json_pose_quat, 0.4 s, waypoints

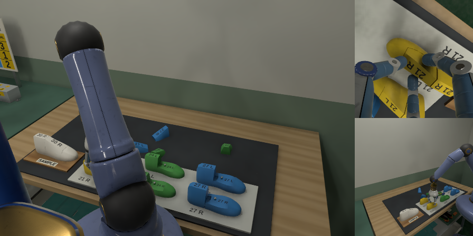R 347 278 62, -2 -5 -100, -1 100 -5, 29, tips 0 -20 145, 22 10 146, -21 10 146. Base. Camera -283 -235 731, 80 29 -52, 34 -94 0
{"arm": {"position": [0.347, 0.278, 0.062], "rotation": [0.012, 0.005, -1.000, 0.026], "gripper": 0.029, "thumb": [0.000, -0.020, 0.145], "index": [0.022, 0.010, 0.146], "middle": [-0.021, 0.010, 0.146]}, "base": [0.000, 0.000, 0.000]}

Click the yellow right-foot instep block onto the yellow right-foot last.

{"arm": {"position": [0.348, 0.278, 0.060], "gripper": 0.014, "thumb": [0.000, -0.018, 0.144], "index": [0.015, 0.008, 0.144], "middle": [-0.015, 0.008, 0.144]}}
